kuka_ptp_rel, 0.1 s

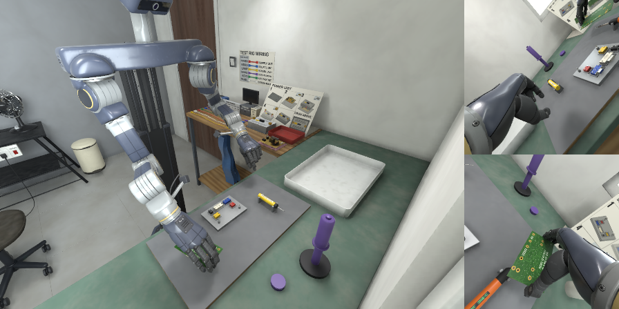R joints -21 26 36 89 6 -79 -34, 550 -195 88, 0 0 -100, 95 31 1, 96, tips 16 -21 118, 21 110 122, 4 109 125, -12 110 120, -27 100 105. L joints -59 -43 44 125 13 -34 9, 401 200 116, 38 -1 -92, -87 35 -36, 15, tips 15 -26 124, 15 -68 126, 6 -44 74, -10 -40 66, -21 -39 59. Torso joints 653. Base. Camera 897 -364 631, -63 58 -52, 68 73 -2

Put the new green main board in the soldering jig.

R: PTP_REL {A1 -0.22, A2 0.09, A3 -0.98, A4 0.15, A5 2.12, A6 -2.42, A7 -3.01}
L: GRIP(14.5)
